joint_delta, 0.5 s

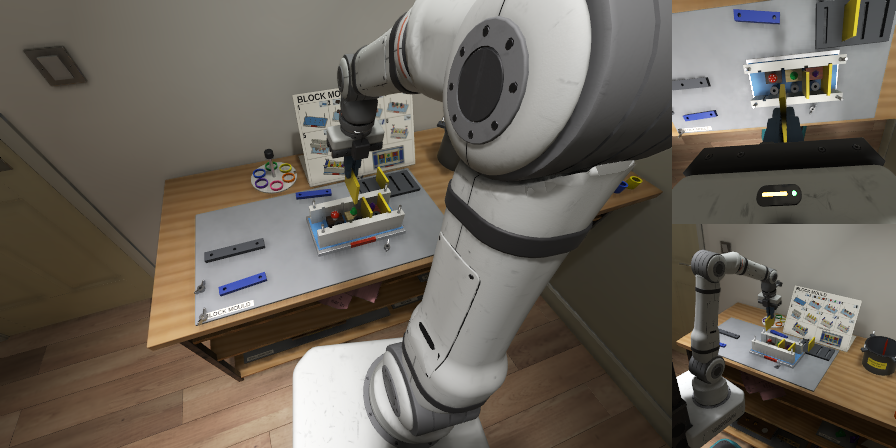R joints -7 6 112 1 57 -5, 500 55 255, 9 2 -100, 20 -98 0, 7. Torso joints 452. Base. Camera 0 143 678, 63 -6 -77, -10 -99 0

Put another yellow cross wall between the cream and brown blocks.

R501500511502486497493 B500500500
